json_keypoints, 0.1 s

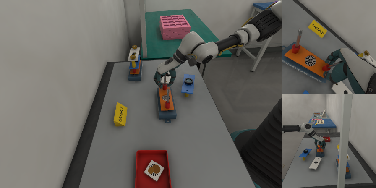R 495 -528 76, 0 0 -100, 80 -60 0, 27, tips 14 26 124, 25 68 125, 5 69 125, -10 43 57, -22 41 51. Base. Camera 899 -117 538, -40 -63 -67, -81 59 -7
{"arm": {"points": [495.0, -527.7, 195.8, 476.3, -513.2, 75.9, 514.0, -541.8, 75.8], "thumb": [14.1, 26.4, 124.3], "index": [24.7, 67.8, 125.5], "middle": [5.5, 69.5, 124.8], "ring": [-9.9, 42.7, 56.7], "little": [-22.1, 41.4, 51.3]}, "base": [0.0, 0.0, 0.000]}

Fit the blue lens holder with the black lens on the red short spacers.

{"arm": {"points": [495.0, -528.2, 212.6, 461.7, -502.7, 92.6, 528.4, -553.4, 92.6], "thumb": [15.1, 7.1, 124.2], "index": [23.6, 86.8, 125.3], "middle": [5.5, 86.1, 125.6], "ring": [-10.0, 40.8, 60.8], "little": [-21.5, 39.9, 54.4]}, "base": [0.2, -0.1, 0.000]}
